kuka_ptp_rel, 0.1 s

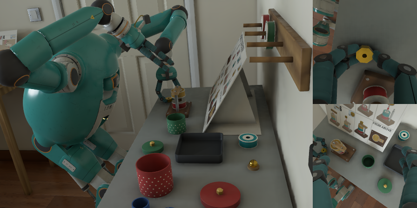R joints 32 112 39 130 115 -65 116, 432 -196 1033, 51 43 -74, 61 -79 -4, 126, tips 0 -75 146, 12 74 147, -12 74 147. L joints 129 61 -93 133 -85 73 118, 369 90 779, -1 -1 -100, 93 36 -1, 20, tips 0 20 145, 12 -18 146, -12 -17 146. Torso joints 313. Base. Camera 735 -1157 1287, -30 88 -38, 95 27 -12

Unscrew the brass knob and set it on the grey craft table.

R: PTP_REL {A1 -0.09, A2 0.14, A3 -0.08, A4 -0.08, A5 0.03, A6 0.16, A7 -0.08}
L: PTP_REL {A1 -0.19, A2 -0.01, A3 -0.21, A4 -0.06, A5 -0.28, A6 -0.17, A7 -0.06}
L: GRIP(5.4)
